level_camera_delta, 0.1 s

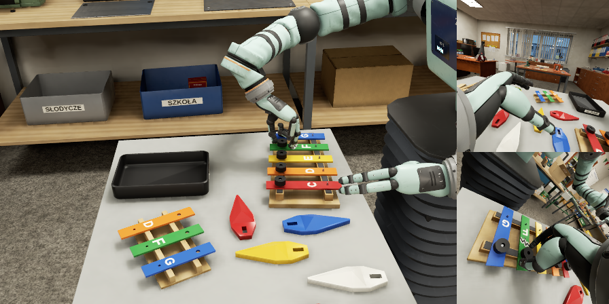R 104 546 941, -1 100 1, 84 1 -54, 17, tips 14 18 105, 13 59 105, 6 37 57. L 197 431 616, -64 49 60, 76 29 58, 81, tips 13 10 103, 18 -89 104, 3 -89 105. Camera 1395, -2 52 86, 100 4 0

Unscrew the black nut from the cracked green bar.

R499500501499556500501t500500500i500501500m499500504 L500499501500500500500
